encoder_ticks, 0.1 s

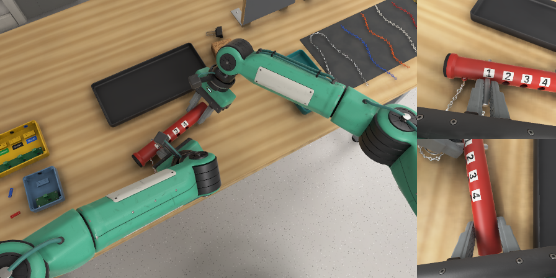R joints 81 7 -83 46 108 -73 99, 755 41 20, -8 52 -85, 92 37 13, 34. L joints 100 28 -118 106 -133 78 111, 673 157 31, 64 27 -72, 37 -93 -2, 11. Torso joints 575. Camera 328 166 852, 38 -14 -91, -35 -94 0
2966,2130,1098,2567,3279,1222,3177,34,3182,2365,708,3250,536,2934,3315,11,575

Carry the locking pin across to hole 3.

2965,2130,1100,2567,3280,1222,3176,0,3183,2364,710,3265,536,2947,3326,0,575
